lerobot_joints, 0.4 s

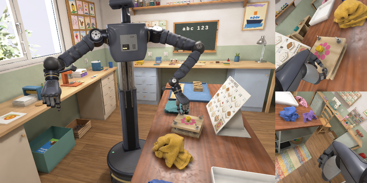R joints 27 57 -17 91 53 -67 11, 578 -445 294, 0 -1 -100, 100 0 0, 0, tips 21 44 80, 17 48 125, 6 43 74, -10 40 66, -22 39 60. L joints 59 56 -118 110 1 -60 117, 410 283 74, 0 1 -100, -97 -26 0, 7, tips 17 -31 124, 15 -63 125, 6 -43 75, -10 -40 66, -21 -39 59. Torso joints 884. Base. Camera 1393 -238 629, -92 20 -34, 23 97 -5
{"right_j1.pos": 26.9, "right_j2.pos": 56.6, "right_j3.pos": -17.2, "right_j4.pos": 91.1, "right_j5.pos": 52.9, "right_j6.pos": -66.5, "right_j7.pos": 11.1, "right_grip.pos": 0, "right_thumb_x.pos": 20.8, "right_thumb_y.pos": 44.2, "right_thumb_z.pos": 80.5, "right_index_x.pos": 17.2, "right_index_y.pos": 48.0, "right_index_z.pos": 124.6, "right_middle_x.pos": 6.2, "right_middle_y.pos": 43.4, "right_middle_z.pos": 74.4, "right_ring_x.pos": -10.2, "right_ring_y.pos": 40.2, "right_ring_z.pos": 66.3, "right_little_x.pos": -21.9, "right_little_y.pos": 39.0, "right_little_z.pos": 59.8, "left_j1.pos": 58.9, "left_j2.pos": 56.1, "left_j3.pos": -118.5, "left_j4.pos": 110.1, "left_j5.pos": 1.2, "left_j6.pos": -59.8, "left_j7.pos": 116.5, "left_grip.pos": 8, "left_thumb_x.pos": 16.6, "left_thumb_y.pos": -30.8, "left_thumb_z.pos": 124.3, "left_index_x.pos": 15.5, "left_index_y.pos": -62.8, "left_index_z.pos": 125.4, "left_middle_x.pos": 5.8, "left_middle_y.pos": -43.2, "left_middle_z.pos": 74.6, "left_ring_x.pos": -9.7, "left_ring_y.pos": -39.8, "left_ring_z.pos": 66.0, "left_little_x.pos": -21.4, "left_little_y.pos": -38.9, "left_little_z.pos": 59.5, "t1.pos": 884.2, "forward.pos": 0.0, "left.pos": 0.0, "turn_left.pos": 0.0}

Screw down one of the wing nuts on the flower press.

{"right_j1.pos": 27.0, "right_j2.pos": 56.5, "right_j3.pos": -17.3, "right_j4.pos": 90.9, "right_j5.pos": 52.8, "right_j6.pos": -66.5, "right_j7.pos": 11.1, "right_grip.pos": 0, "right_thumb_x.pos": 20.7, "right_thumb_y.pos": 44.1, "right_thumb_z.pos": 80.4, "right_index_x.pos": 16.9, "right_index_y.pos": 47.8, "right_index_z.pos": 124.7, "right_middle_x.pos": 6.1, "right_middle_y.pos": 43.8, "right_middle_z.pos": 74.0, "right_ring_x.pos": -10.4, "right_ring_y.pos": 39.6, "right_ring_z.pos": 67.0, "right_little_x.pos": -21.8, "right_little_y.pos": 39.0, "right_little_z.pos": 59.7, "left_j1.pos": 69.2, "left_j2.pos": 61.9, "left_j3.pos": -128.2, "left_j4.pos": 101.2, "left_j5.pos": -12.9, "left_j6.pos": -12.1, "left_j7.pos": 87.0, "left_grip.pos": 6, "left_thumb_x.pos": 13.5, "left_thumb_y.pos": -31.6, "left_thumb_z.pos": 124.4, "left_index_x.pos": 15.4, "left_index_y.pos": -62.6, "left_index_z.pos": 125.3, "left_middle_x.pos": 5.7, "left_middle_y.pos": -43.1, "left_middle_z.pos": 74.5, "left_ring_x.pos": -10.4, "left_ring_y.pos": -39.9, "left_ring_z.pos": 65.4, "left_little_x.pos": -21.2, "left_little_y.pos": -38.9, "left_little_z.pos": 59.5, "t1.pos": 884.2, "forward.pos": 0.0, "left.pos": 0.0, "turn_left.pos": 0.0}
